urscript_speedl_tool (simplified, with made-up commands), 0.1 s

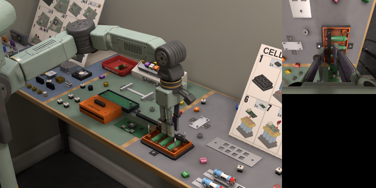R 57 801 1209, 0 100 0, -71 0 -71, 23. Base. Camera 856, -2 49 87, 100 5 0

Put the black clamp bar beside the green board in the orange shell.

speedl(in_tool([-0.001, -0.001, -0.118, 0.00, 0.00, 0.00]), a=5)
rq_move(205)
set_base([0.000, 0.000, 0.00])
